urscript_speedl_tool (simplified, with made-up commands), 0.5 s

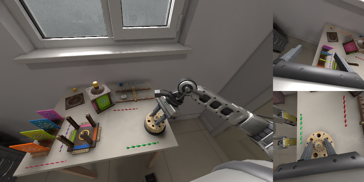R 93 404 237, -47 87 -15, -29 0 96, 39. L -495 217 151, -17 77 62, 96 0 27, 110. Base. Camera 473, 0 68 73, 100 0 0

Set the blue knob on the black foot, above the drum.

right: speedl(in_tool([0.041, 0.029, -0.037, -0.02, 0.07, 0.10]), a=5)
right: rq_move(165)
left: speedl(in_tool([0.000, 0.000, 0.000, 0.00, 0.00, 0.00]), a=5)
left: rq_move(0)
set_base([0.000, 0.000, 0.000])
